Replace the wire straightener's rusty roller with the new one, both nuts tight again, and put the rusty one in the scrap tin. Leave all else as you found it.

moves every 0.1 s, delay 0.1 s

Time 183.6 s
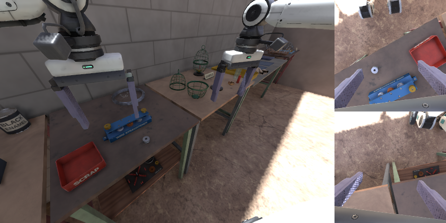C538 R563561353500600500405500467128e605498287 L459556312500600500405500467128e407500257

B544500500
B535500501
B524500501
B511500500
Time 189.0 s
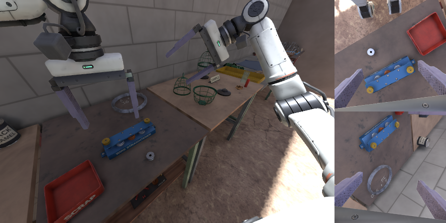C538 R502537364423563508437423501128e584546316 L459556312500600500405500467128e406500260

R449528486475511488500
R462530487477514484500e463484509
R473529489480516481500e469479506
R482527492483517481500e471480503 Le499500500
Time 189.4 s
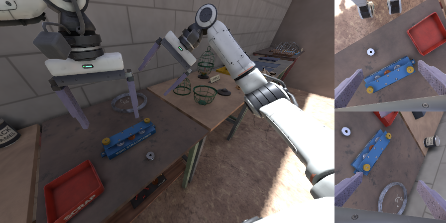C538 R481550359438578494426445539128e566539321 L459556312500600500405500467128e406500260

R488524494486518481500e472482501
R494521496489519481500e475484499
R498517497492519482500e478484498
R500513498494519483500e481483496
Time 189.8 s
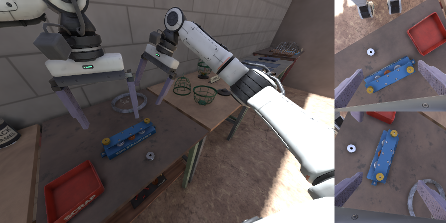C538 R477560356462592491430478568128e554532321 L459556312500600500405500467128e406500260

R502510500497518485500e482484497
R503507502498517486500e482487495
R505504502499516487500e483488495
R505503502501515489500e487489496
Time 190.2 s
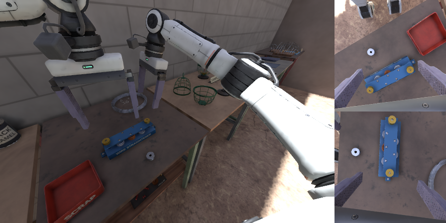C538 R478564356482598493449496586128e545525319 L459556312500600500405500467128e406500260

R505501503502513491500e490490496
R505500503502511492500e490492496
R505499503502510493500e490494497
R503499502502508495500e494493497
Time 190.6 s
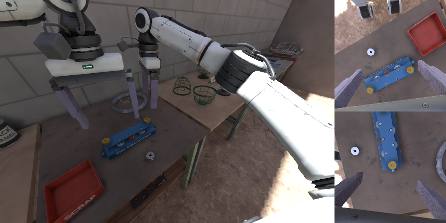C538 R480565357494600498465500594128e542522318 L459556312500600500405500467128e406500260

R503499501501506497500
R502499500501503498500
R501499501500501499500
R500500500
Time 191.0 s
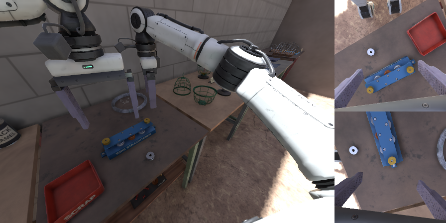C538 R481564358500600500474500597128e540520317 L459556312500600500405500467128e406500260

R499500500500500500500
R500500500
hold
R498505500500499500460 L496505502500504500460
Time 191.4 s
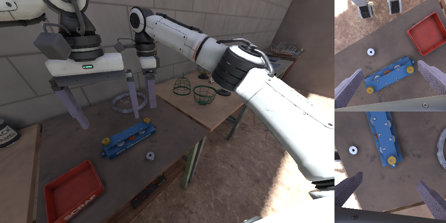C538 R481564358500600500474500597128e540520317 L459556312500600500405500467128e406500260

R495514499500498500460 L489513506500512500460
R490526498500498500460 L480523510500517500460
R487535498500498500500 L473531513500518500500
R487540497500497500460 L470536515500518500500
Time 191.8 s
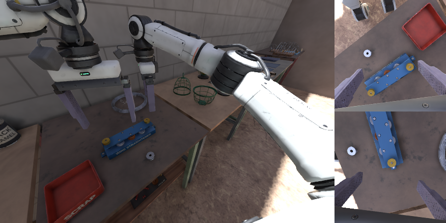C538 R479571358500600500472500596127e539523317 L454562315500600500402500483128e403505261

R489541498500497500460 L468538516500517500460
R492535499500498500460 L469539516501517500460
R496526499500497500477 L473539514501518500460e490519500
R499516499 L481535509500518501460
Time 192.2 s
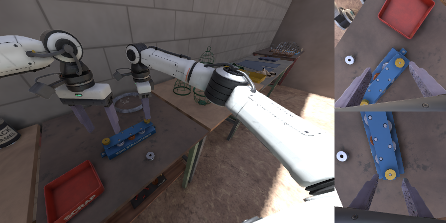C538 R474589356500600500468500595043e537534318 L439581322501600500401501514088e395518261

L491528505501518501460
L497519502501514500480
R500499500
R500500500 L500501500500501500500
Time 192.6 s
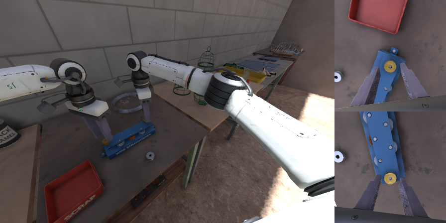C538 R474592356500600500467500594043e537535319 L435592324500600500407500536043e394523262

hold
hold
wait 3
R499506500 L501506500500503500500
R499513500 L501512500500504500500
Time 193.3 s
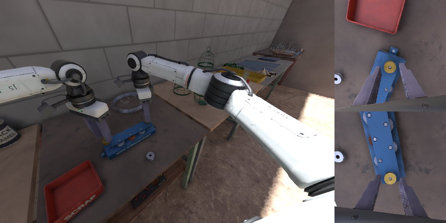C538 R473593357500600500467500594043e537535319 L435593325500600500407500538042e394523262

R499515500 L500515500500503500500
R500513500 L500514500
R500507499 L500508499
hold
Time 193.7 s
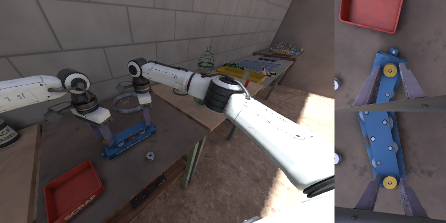C538 R473598356500600500467500594043e538538319 L435598324500600500408500540042e393526262

R500500500
R500500500500500500476 L500500500500500500476
hold
R500500500
hold
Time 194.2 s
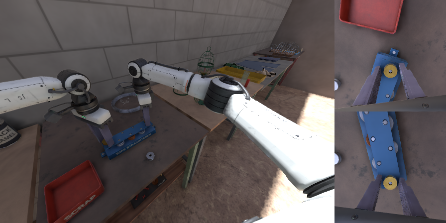C538 R473598356500600500467500594030e538538319 L435598324500600500408500540030e393526262

L500500500
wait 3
R500500500500489500500e502496500 L500500500500489500500e500501500
R500500500500476500500 L500500500500477500500
R500500500500463500500 L500500500500463500500e501496500
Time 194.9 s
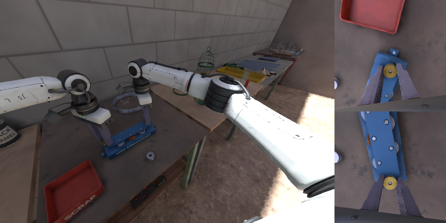C538 R473598356500600500455500590029e538537319 L435598324500600500404500529030e393526262

R500500500500452500500 L500500500500452500500
R500500500500448500500 L500500500500447500500
R500500501500447500500 L500500500500446500500e502493500
R500500501500446500500 L500500500500446500500
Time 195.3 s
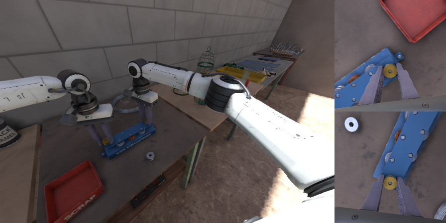C538 R473598356500600500407500537029e538538319 L435598324500600500410500457030e394523262

R500500501500446500500e500497500 L500500500500447500500
R500500501500446500500 L500500500500447500500
R499500501500446500500 L500500500500446500500
R499500501500446500500 L500500500500446500500
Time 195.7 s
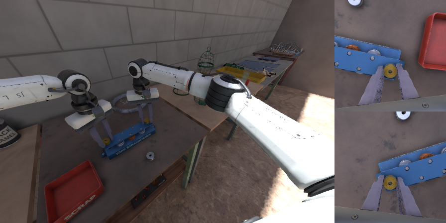C538 R473598356500600500410500456029e538537319 L435598324500600500470500405030e394521262

R499500501500447500500 L500500500500446500500e503491499
R499500501500447500500e501497499 L500500500500446500500
R499500500500446500500 L500500500500446500500
R499500500500446500500 L500500500500446500500
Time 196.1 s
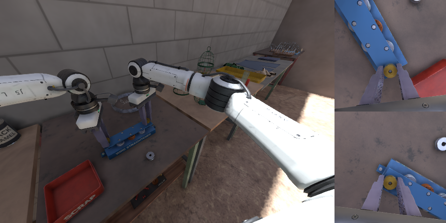C538 R473598356500600500471500404029e538537319 L435598324500600500550500414030e396518262

R499500500500446500500 L500500500500447500500
R499500500500446500500e499498500 L500500500500447500500
R499500500500446500500 L500500500500446500500
R499500500500446500500 L500500500500446500500e504490499
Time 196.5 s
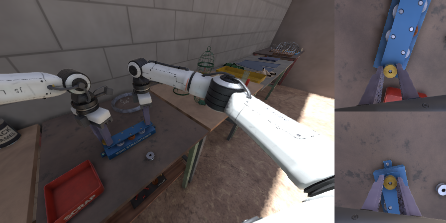C538 R473598356500600500551500414029e538536319 L435598324500600500598500479030e397515262

R499500500499446500500 L500500500500446500500
R499500499499446500500 L500500500500446500500
R499500499500446500500e501498500 L500500500500446500500
R499500499500446500500 L500500500500447500500
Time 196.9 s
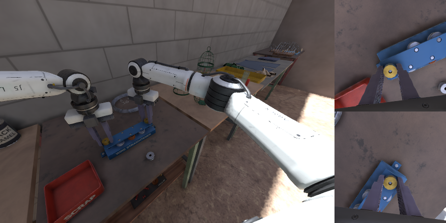C538 R473598357500600500598500480029e538536319 L435598324500600500581500558030e399511261

R499500499499446500500 L500500500500447500500e507488500
R499500499499446500500 L500500500500446500500
R500500499500450500510 L500500500500449500510
R500500499500466500508 L500500500500466500508
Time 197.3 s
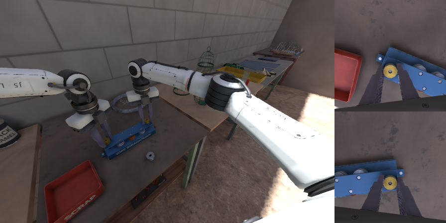C538 R473598357500600500586500550029e538537319 L435598324500600500523500597030e401508261

R500500499499483500500 L500500500500483500500
R500500500500494500500
R500500501500499500500
L500499500500500500500
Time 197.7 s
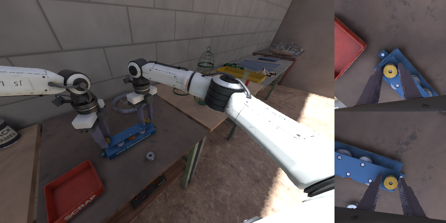C538 R473598356500600500565500576037e538537319 L435598324500600500489500599038e402506261

hold
hold
L500500500
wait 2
R501500500500510500500 L500500500500511500500
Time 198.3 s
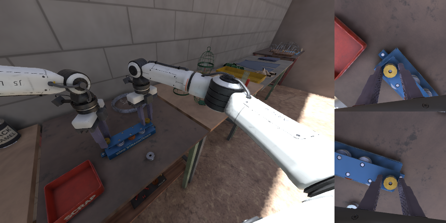C538 R473598356500600500565500576037e538537319 L435598324500600500489500599038e402506261

R501500500500523500500 L500500500500523500500
R500500500500537500500e500497500 L500500500500537500500
R500500500500548500500 L500501500500548500500
R500500500500553500500 L500500500500553500500
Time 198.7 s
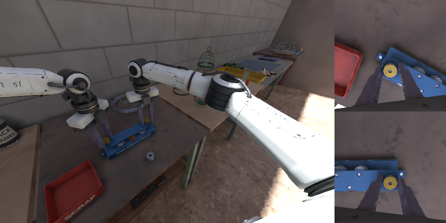C538 R473598356500600500595500532037e538536319 L435598324500600500541500591038e400509261

R500500500500554500500 L500500500500554500500
R500500500500554500500e499498500 L500500500500553500500e496506500
R500500500500554500500 L500500500500553500500
R500500500500554500500 L500500500500554500500
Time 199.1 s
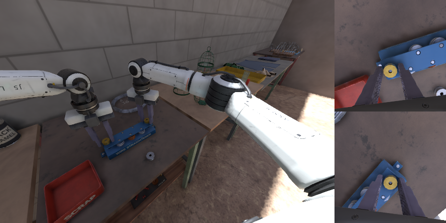C538 R473598356500600500588500452037e538537319 L435598324500600500595500531038e398513262

R500500500500553500500 L500501500500554500500
R500500500500553500500e500499500 L500501500500554500500
R500500500500554500500 L500500500500554500500
R500500500500554500500 L500500500500553500500e497505499
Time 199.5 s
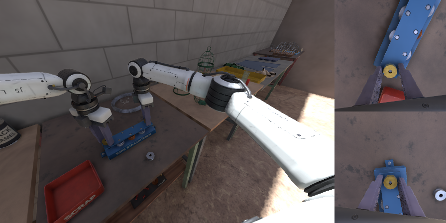C538 R473598356500600501534501406037e539537319 L435598324500600500592500460038e397516262

R500500499499554500500 L500500500500553500500
R500500500499554500500e499498500 L500500500500554500500e499504501
R500500500500554500500 L500500500500554500500
R500500500500553500500 L500500500500554500500
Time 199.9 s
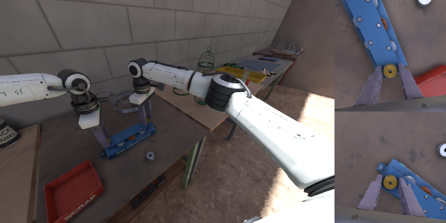C538 R473598356500600500444500417037e538537319 L435598324500600500522500403038e395519262

R500500500500553500500 L500500500500554500500
R500500500500554500500e499498500 L500500500499553500500
R500500500500554500500 L500500500500553500500
R500500500500554500500 L500500500500554500500e499504501
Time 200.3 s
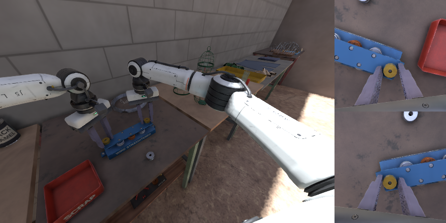C538 R473597356500600501401500485037e538536319 L435597324500600500444500417038e394522262

R500500499499554500500 L500500500500554500500
R500500500500554500500 L500500500500554500500
R500501500500554500500 L500500500500554500500
R500500500500553500500 L500500500500554501500e500501500
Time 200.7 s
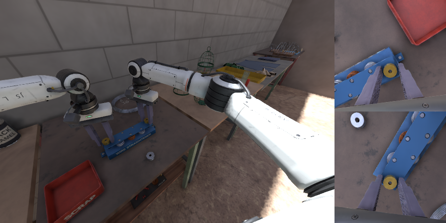C538 R473598356500600500422500563037e538537319 L435598324500600500401500487038e393525262

R500500500500550500482 L500500500500550501481
R500500500500534500500 L501500500500534500500
R500500500500517500500 L500500500500517500500
L500500500500506500500
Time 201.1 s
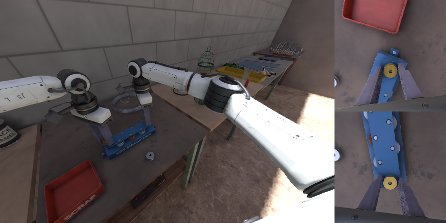C538 R473598356500600500464500593035e538538319 L435598324500600500407500537030e393525262

hold
R500500500500500500500
R500500500500499500500 L500500500500498500500
R500500500500490500500e502496500 L500500500500489500500e500500500
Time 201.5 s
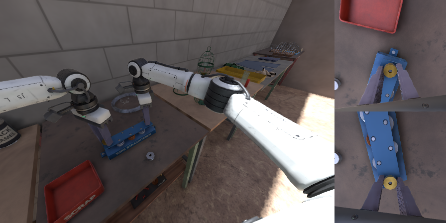C538 R473598356500600500466500594029e538538319 L435598324500600500408500539030e393526262

R500500500500477500500 L500500500500478500500
R500500500500463500500 L500500500500464500500
R500500500500452500500 L500500500500452500500
R500500500500448501500 L500500500500447500500e502493500
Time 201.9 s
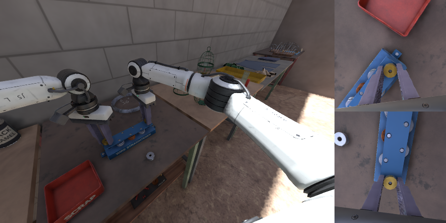C538 R473598356500600500423500563029e538538319 L435598324500600500401500487030e393525262

R500500500500447501500 L500500500500446500500
R500500500500446500500e500497500 L500500500500446500500
R500500500500446500500 L500500500500447500500
R499500501500446500500 L500500500500447500500
